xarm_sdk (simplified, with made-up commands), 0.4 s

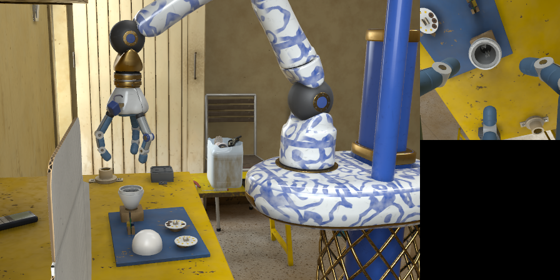R 520 31 159, 2 0 -100, 58 -82 1, 74, tips 0 -46 147, 39 22 147, -39 22 147. Base. Camera 640 1083 433, -28 -93 -23, -96 28 1
arm.set_servo_cartesian([520.0, 30.9, 159.4, 179.2, -0.8, 35.4])
arm.set_gripper_position(444)
arm.move_thumb(0.0, -45.6, 146.8)
arm.move_index(39.1, 22.2, 146.8)
arm.move_middle(-38.9, 22.2, 146.8)
base.move(0.0, 0.0, 0.0)

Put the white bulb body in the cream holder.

arm.set_servo_cartesian([518.5, 37.5, 151.9, 179.4, 0.0, 37.8])
arm.set_gripper_position(448)
arm.move_thumb(0.0, -45.5, 146.8)
arm.move_index(39.4, 22.4, 146.9)
arm.move_middle(-39.2, 22.4, 146.9)
base.move(0.0, -0.1, 0.0)
